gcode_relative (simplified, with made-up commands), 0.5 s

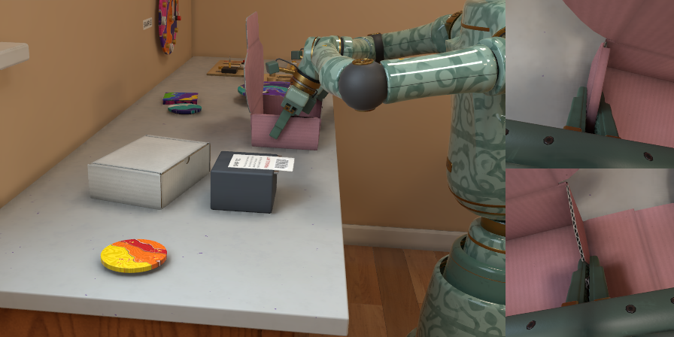R 546 -196 877, 56 -2 -83, -3 -100 0, 3. L 571 39 889, 45 -1 -89, -2 -100 -1, 10. Base. Camera 491 1473 1285, 9 -94 -32, -99 -10 3

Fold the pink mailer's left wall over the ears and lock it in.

T1 G91 G1 X0.0 Y0.0 Z0.0 A0.0 B0.0 C0.0 S5.1
T2 G91 G1 X0.1 Y0.0 Z-16.7 A0.1 B-0.1 C-0.4 S8.8
